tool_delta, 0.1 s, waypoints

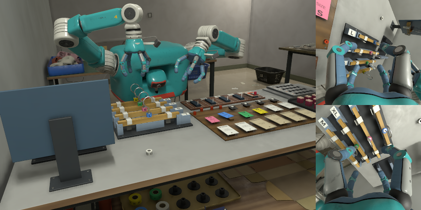R -93 205 998, 0 100 -1, -83 -1 -56, 80, tips 0 -47 123, 47 0 123, 0 46 123, -46 0 123. L 104 235 1024, -49 71 -51, 17 -50 -85, 70, tips 0 42 123, 42 0 123, 0 -42 123, -42 0 124. Base. Camera 1241, -1 33 94, 100 4 0

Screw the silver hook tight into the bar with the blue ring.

done
